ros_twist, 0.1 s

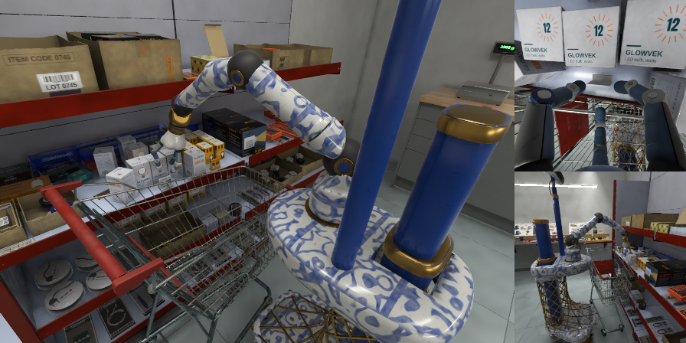R 659 204 902, 24 22 -95, -43 -85 -30, 49, tips 0 -33 147, 27 16 147, -28 16 147. Base. Camera -211 607 1413, 60 -62 -50, -70 -71 5

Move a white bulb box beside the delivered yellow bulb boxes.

twist: {linear: {x: -0.088, y: -0.169, z: 0.102}, angular: {x: -0.20, y: -0.59, z: -0.07}}
gripper: {position: 0.081}
thumb: {thumb_x: 0.000, thumb_y: -0.057, thumb_z: 0.001}
index: {index_x: 0.047, index_y: 0.027, index_z: 0.001}
middle: {middle_x: -0.051, middle_y: 0.032, middle_z: 0.001}
cmd_vel: {linear: {x: 0.000, y: 0.000}, angular: {z: 0.00}}
